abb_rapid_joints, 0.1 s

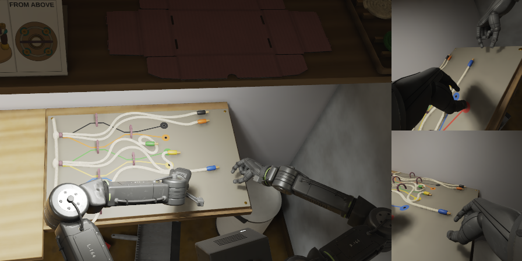R joints 75 81 -91 123 59 -32 75, 485 -240 53, 8 56 -82, 99 -13 0, 13, tips 13 22 105, 13 58 105, 5 36 62, -8 34 55, -18 33 50. L joints 102 22 -108 115 54 -57 81, 469 -55 75, 2 -7 -100, -87 49 -5, 12, tips 13 -22 105, 13 -57 105, 5 -37 62, -8 -34 55, -18 -33 50. Torso joints 688. Base. Camera -134 275 1385, 50 -27 -82, -28 -95 14
T_ROB_R: MoveAbsJ [75.3,81.0,-91.1,122.9,59.3,-31.5,75.2], vmax, fine, tool0;
T_ROB_R: g_MoveTo 12.8;
T_ROB_R: Set_thumb [13.0,21.5,104.7];
T_ROB_R: Set_index [13.1,57.5,105.1];
T_ROB_R: Set_middle [5.1,36.3,62.1];
T_ROB_R: Set_ring [-8.1,33.9,55.0];
T_ROB_R: Set_little [-17.5,33.1,49.7];
T_ROB_L: MoveAbsJ [101.8,21.6,-107.7,115.0,53.8,-56.8,80.8], vmax, fine, tool0;
T_ROB_L: g_MoveTo 12.4;
T_ROB_L: Set_thumb [12.8,-21.6,104.5];
T_ROB_L: Set_index [13.0,-56.9,105.3];
T_ROB_L: Set_middle [5.4,-36.5,62.2];
T_ROB_L: Set_ring [-8.2,-34.1,55.3];
T_ROB_L: Set_little [-17.6,-33.2,49.8];
Set_torso [688.4];
Set_base [0.0,0.0,0.0];

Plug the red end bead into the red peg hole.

T_ROB_R: MoveAbsJ [75.1,80.9,-91.2,122.8,58.9,-31.3,75.4], vmax, fine, tool0;
T_ROB_R: Set_thumb [12.9,21.6,104.6];
T_ROB_R: Set_index [13.0,56.5,105.2];
T_ROB_R: Set_middle [4.7,36.6,61.8];
T_ROB_R: Set_ring [-8.2,34.3,54.7];
T_ROB_R: Set_little [-17.8,33.7,48.8];
T_ROB_L: MoveAbsJ [97.3,22.8,-106.2,115.2,49.4,-58.4,92.5], vmax, fine, tool0;
T_ROB_L: Set_thumb [12.6,-21.0,104.5];
T_ROB_L: Set_index [12.9,-57.0,105.2];
T_ROB_L: Set_middle [5.4,-36.4,62.1];
T_ROB_L: Set_ring [-8.3,-34.3,55.0];
T_ROB_L: Set_little [-17.3,-33.3,49.8];
Set_torso [690.3];
